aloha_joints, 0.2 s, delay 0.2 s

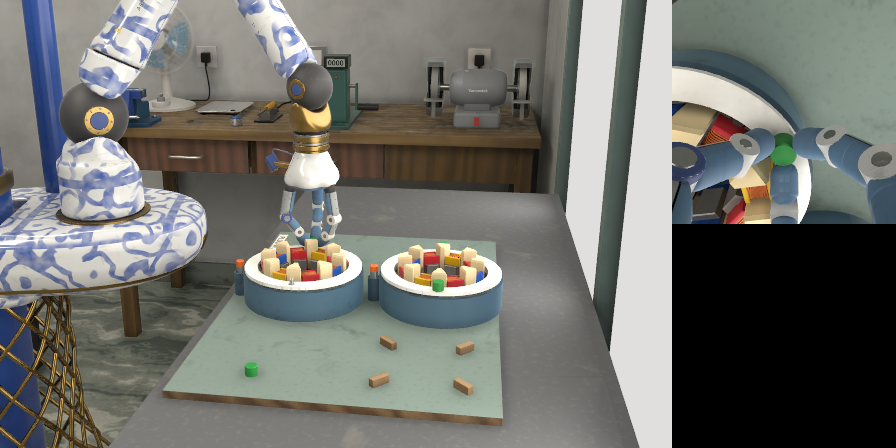R joints -23 27 -40 124 28 38 -55, 424 -74 87, 1 0 -100, 95 31 1, 15, tips 0 -15 147, 13 7 147, -13 8 147. Torso joints 524. Base. Camera 421 -1359 528, 3 95 -31, 100 -4 -1
[-0.396, 0.464, -0.694, 2.166, 0.488, 0.661, -0.954, 0.10, 0.000, -0.015, 0.147, 0.013, 0.007, 0.147, -0.013, 0.008, 0.147, 0.524, 0.000, 0.000, 0.000]

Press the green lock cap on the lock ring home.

[-0.399, 0.460, -0.697, 2.165, 0.483, 0.665, -0.950, 0.00, 0.000, -0.008, 0.144, 0.005, 0.003, 0.142, -0.004, 0.002, 0.142, 0.524, 0.000, 0.000, 0.000]
